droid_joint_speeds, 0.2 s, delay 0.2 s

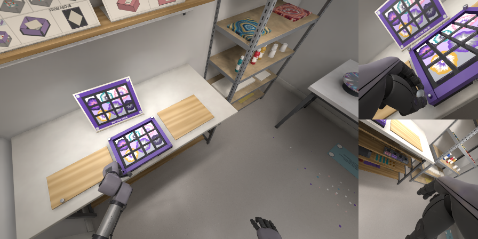R joints -50 14 133 0 -47 0, 214 -319 182, 0 -16 -99, 98 18 -3, 96, tips 15 -12 123, 26 105 124, 5 106 125, -16 106 122, -40 102 103. L joints -17 7 95 -24 -53 60, 356 381 83, 1 -2 -100, -70 -71 1, 12, tips 16 -34 124, 22 -63 126, 5 -60 124, -12 -43 56, -28 -40 51. Torso joints 787. Base. Camera 228 14 956, 52 11 -85, 21 -98 0

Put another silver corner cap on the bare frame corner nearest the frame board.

[0.00, 0.00, 0.00, 0.00, 0.00, 0.00, 0.00, 0.000, 0.000, 0.000, 0.000, 0.000, 0.000, 0.000, 0.000, 0.000, 0.000, 0.000, 0.000, 0.000, 0.000, 0.000, 0.01, 0.00, -0.03, 0.00, 0.03, 0.01, 1.00, 0.000, 0.000, 0.000, 0.000, 0.000, 0.000, 0.000, 0.000, 0.000, 0.000, 0.000, 0.000, 0.000, 0.000, 0.000, 0.000, 0.000, 0.000, 0.00]
